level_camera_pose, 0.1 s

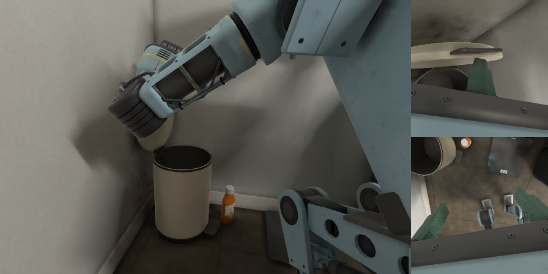R 228 -26 755, 0 100 0, 98 0 19, 110. L -168 133 869, -28 69 67, 62 -40 67, 0. Camera 729, 2 34 94, 100 -5 0
R557494439500600500598500519110 L458533467472569567562460567000

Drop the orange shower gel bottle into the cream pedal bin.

L462534466472569567563461567000
